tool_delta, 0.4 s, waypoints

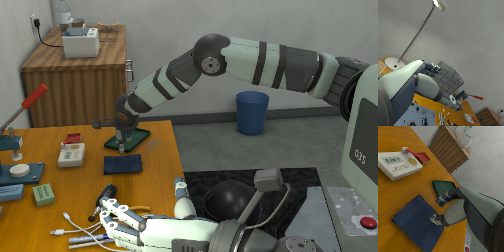R -203 574 1030, -9 100 -1, -19 -1 98, 28, tips 12 19 105, 20 59 105, 5 60 105, -8 34 56. L -55 294 407, -45 -3 89, 89 -4 45, 81, tips 13 10 103, 18 -89 104, 3 -89 105, -11 -90 102. Camera 628, 0 44 90, 100 0 0

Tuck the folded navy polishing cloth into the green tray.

R493512538507491499499t500500500i500500500m500500500r500500500 L500500500
